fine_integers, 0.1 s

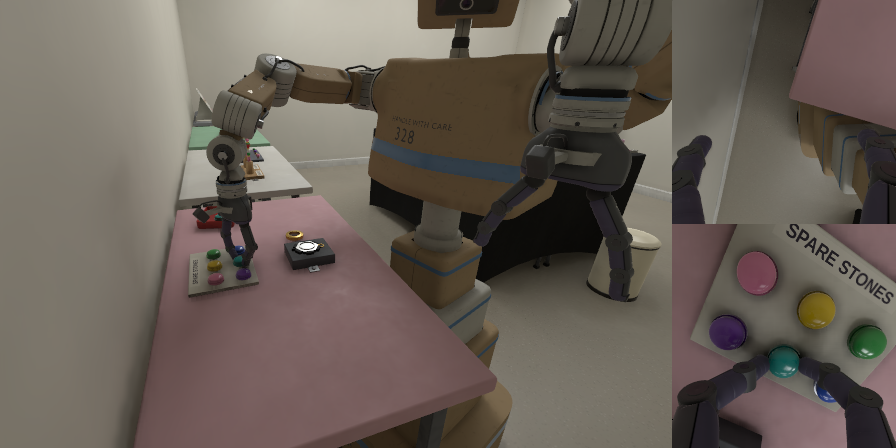R 494 -175 25, 0 0 -100, 18 -98 0, 24, tips 0 -21 146, 0 20 146. L 338 351 205, 0 0 -100, 0 -100 0, 126, tips 0 75 146, 0 -74 147. Base. Camera 740 463 397, -58 -71 -41, -78 63 1
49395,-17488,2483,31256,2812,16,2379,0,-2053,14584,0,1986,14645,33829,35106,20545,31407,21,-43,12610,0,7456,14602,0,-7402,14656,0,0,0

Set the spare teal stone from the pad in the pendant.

49396,-17489,2554,31257,2813,16,790,0,-1258,14313,0,736,14173,33831,35099,20548,31422,20,-27,12610,0,7456,14602,0,-7402,14656,9,4,0
